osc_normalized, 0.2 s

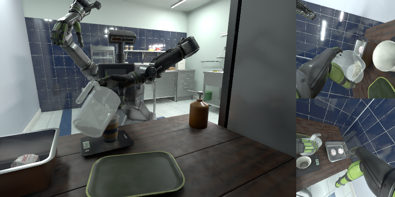R 454 10 1172, 0 0 -100, 100 0 0, 96, tips 15 -12 123, 21 106 124, 4 106 125, -13 107 122, -28 104 102. L 527 218 947, 73 -7 -68, -30 87 -40, 96, tips 15 9 122, 21 -118 116, 5 -115 120, -12 -112 119, -28 -109 99. Camera 1011 562 1087, -92 -33 -22, -34 94 0

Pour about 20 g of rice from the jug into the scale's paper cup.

[-0.002, -0.004, 0.001, 0.000, 0.000, 0.000, -1.00, 0.000, 0.000, 0.000, 0.000, 0.000, 0.000, 0.000, 0.000, 0.000, 0.000, 0.000, 0.000, 0.000, 0.000, 0.000, -0.022, -0.110, 0.017, 0.010, -0.224, -0.031, -1.00, 0.000, 0.000, 0.000, 0.000, 0.000, 0.000, 0.000, 0.000, 0.000, 0.000, 0.000, 0.000, 0.000, 0.000, 0.000]
